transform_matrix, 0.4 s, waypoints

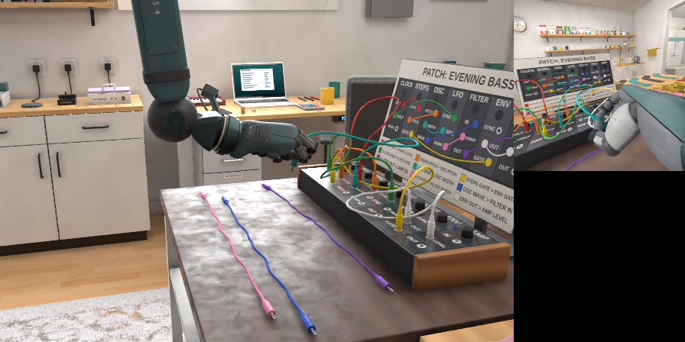R 584 -203 960, 77 18 -62, 39 -90 22, 0, tips 18 37 105, 19 55 107, 7 45 63. Camera -10 -821 1188, 61 75 -28, 78 -63 -1
matrix: 0.512 0.388 0.766 0.584 0.405 -0.896 0.183 -0.203 0.758 0.217 -0.616 0.960; gripper: 0.000; thumb: 0.018 0.037 0.105; index: 0.019 0.055 0.107; middle: 0.007 0.045 0.063

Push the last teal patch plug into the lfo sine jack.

matrix: 0.210 0.278 0.937 0.719 0.174 -0.954 0.244 -0.236 0.962 0.112 -0.249 0.982; thumb: 0.018 0.045 0.101; index: 0.021 0.046 0.101
